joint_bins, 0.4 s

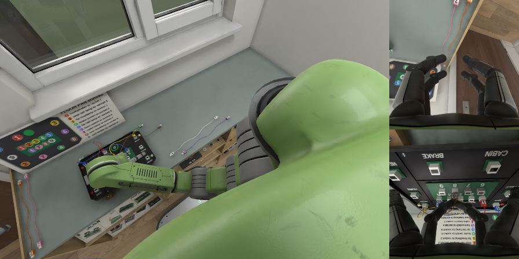R joints -50 -2 25 91 19 -120 -4, 447 93 57, 46 -3 -89, 3 100 -1, 126, tips 18 -103 129, 18 103 128, -18 8 143, -18 -7 148. L joints 50 -25 66 80 56 -118 -78, 426 495 147, 48 13 -87, -27 96 0, 30, tips 18 23 147, 18 -23 146, -18 -23 147, -18 23 147. Torso joints 644. Base. Camera 84 -39 733, 39 -29 -87, -60 -80 0

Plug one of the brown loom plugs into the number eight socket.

128 128 128 128 128 128 128 255 128 128 128 128 128 128 128 128 128 128 118 129 128 128 128 128 128 128 128 60 128 128 128 128 128 128 128 128 128 128 128 128 128 128 128 128
